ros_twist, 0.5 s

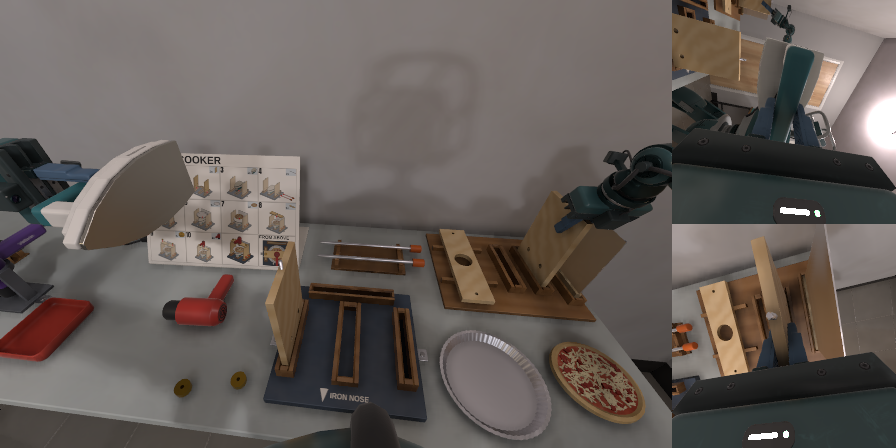R 619 -442 938, 42 0 -91, 1 -100 0, 12. L 381 361 1121, 0 -100 0, 0 0 100, 26. Base. Camera 115 10 1296, 78 9 -61, 11 -99 0

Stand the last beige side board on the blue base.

right_twist: {linear: {x: -0.019, y: 0.023, z: 0.120}, angular: {x: 0.00, y: 0.00, z: 0.00}}
right_gripper: {position: 0.000}
left_twist: {linear: {x: 0.000, y: 0.000, z: 0.000}, angular: {x: 0.00, y: 0.00, z: 0.00}}
left_gripper: {position: 0.001}
cmd_vel: {linear: {x: 0.000, y: 0.000}, angular: {z: 0.000}}
